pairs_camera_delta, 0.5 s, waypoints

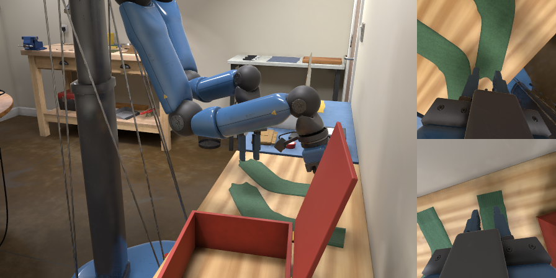R 286 124 918, 32 93 19, -41 31 -86, 30. L 118 50 1124, 4 99 13, -98 6 -18, 30. Base. Camera 544, 0 -94 -34

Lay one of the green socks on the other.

R: position x=+1 y=+51 z=+21 | L: position x=+1 y=+51 z=+21 | base forward=+0 left=+0 turn_left=+0.0
